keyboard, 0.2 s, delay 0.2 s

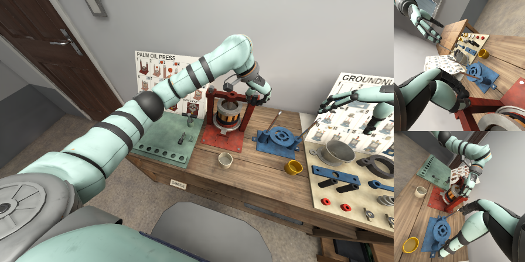R 361 275 217, 0 100 0, -67 0 74, 81, tips 13 -10 103, 18 89 104, 3 90 105. L 196 343 369, 7 97 21, -95 0 32, 19, tips 13 -22 104, 18 -54 105, 5 -53 105. Base. Head 18 46. Camera 568, -4 81 58, 100 5 0

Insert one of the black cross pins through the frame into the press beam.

L> z15 thumb 0 3 0 index 0 -2 0 middle -1 -5 0
